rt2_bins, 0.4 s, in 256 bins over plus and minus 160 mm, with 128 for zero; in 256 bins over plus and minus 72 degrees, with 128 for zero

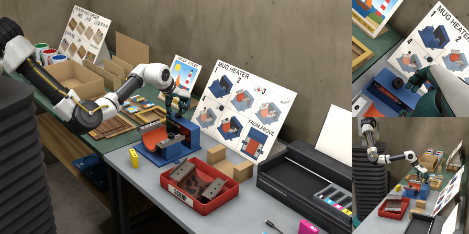R 502 -477 147, 0 0 -100, 97 -24 0, 41, tips 15 19 124, 24 74 125, 6 75 125, -10 40 66, -21 39 60. Base. Camera -769 -1297 952, 74 48 -48, 54 -84 0

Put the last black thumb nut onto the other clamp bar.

0 153 139 120 128 128 139 147 128 128 128 128 128 128 128 128 128 128 128 128 128 128 128 128 128 128
